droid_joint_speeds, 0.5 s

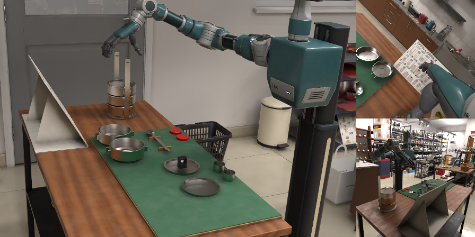R joints 70 82 -45 86 93 -76 -10, 522 -472 304, 3 3 -100, 97 23 4, 96, tips 15 -29 113, 21 122 113, 4 123 114, -13 124 111, -29 119 90. Torso joints 655. Base. Camera 1129 1317 737, -41 -85 -34, -91 41 5

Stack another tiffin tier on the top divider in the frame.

[0.06, -0.11, -0.18, 0.15, 0.07, 0.11, -0.05, 0.00, 0.000, 0.000, 0.000, 0.000, 0.000, 0.000, 0.000, 0.000, 0.000, 0.000, 0.000, 0.000, 0.000, 0.000, 0.000, -0.001, 0.000, 0.000, 0.000]
